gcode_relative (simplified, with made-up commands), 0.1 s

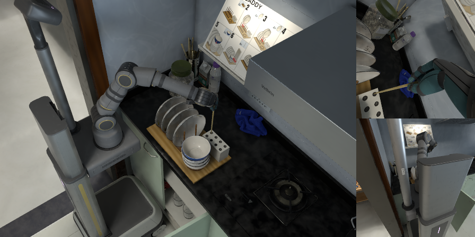R 493 -242 1088, 14 -11 -98, 86 51 6, 0, tips 13 33 105, 20 46 105, 5 45 105. Base. Camera -284 -1025 2323, 38 51 -77, 81 -59 0

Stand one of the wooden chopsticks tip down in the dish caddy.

G91 G1 X0.2 Y0.4 Z-7.6 A0.0 B0.0 C0.0 S0.0
